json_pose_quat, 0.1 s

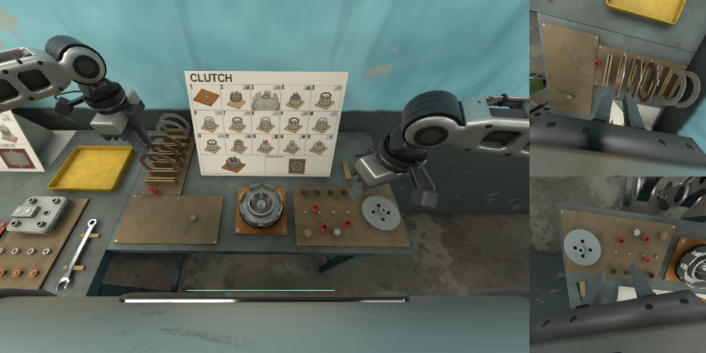R 322 -230 133, 0 0 -100, -33 94 0, 42. L 451 310 150, 1 -1 -100, 100 -3 1, 20. Base. Head 0 57. Camera 110 0 527, 54 0 -84, 0 -100 0
{"right": {"position": [0.322, -0.230, 0.133], "rotation": [0.001, -0.167, 0.986, 0.000], "gripper": 0.042}, "left": {"position": [0.451, 0.310, 0.150], "rotation": [0.009, 0.716, 0.698, -0.001], "gripper": 0.020}, "base": [0.000, 0.000, 0.000], "head": [-0.002, 1.000]}

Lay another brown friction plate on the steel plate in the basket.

{"left": {"position": [0.455, 0.317, 0.151], "rotation": [0.003, 0.711, 0.704, 0.002]}, "head": [0.000, 0.998]}
